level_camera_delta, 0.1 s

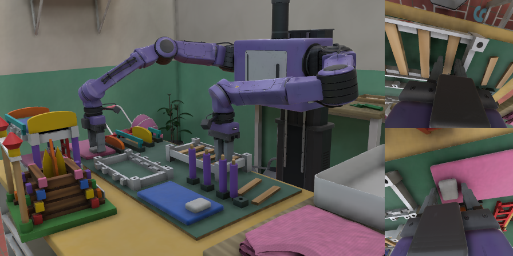R -374 396 1327, 0 100 0, -62 0 79, 60. L 88 386 1108, 0 100 0, 63 0 -78, 30. Base. Camera 440, -1 25 97, 100 3 0

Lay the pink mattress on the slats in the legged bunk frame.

R500506499500500500468 L501498500 B500500500
